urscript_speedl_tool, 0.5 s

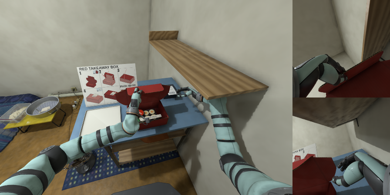R 214 402 481, -90 42 12, 13 0 99, 26, tips 13 20 105, 18 58 106, 4 58 105. L -26 350 430, 20 21 96, 5 97 -22, 0, tips 12 -32 104, 18 -42 105, 2 -44 105. Base. Head -11 36. Camera 1387, 1 68 74, 100 -2 0

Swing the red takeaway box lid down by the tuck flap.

speedl(in_tool([0.000, 0.000, 0.000, 0.00, 0.00, 0.00]), a=5) # right
rq_move(175) # right
set_thumb([0.000, 0.000, 0.000]) # right
set_index([0.000, 0.000, 0.000]) # right
set_middle([0.000, 0.000, 0.000]) # right
speedl(in_tool([-0.009, 0.040, 0.021, 0.26, 0.00, 0.11]), a=5) # left
rq_move(255) # left
set_thumb([0.000, 0.000, 0.000]) # left
set_index([0.001, -0.002, 0.001]) # left
set_middle([0.001, 0.002, -0.001]) # left
set_base([0.000, 0.000, 0.000])
set_head([0.00, 0.00])
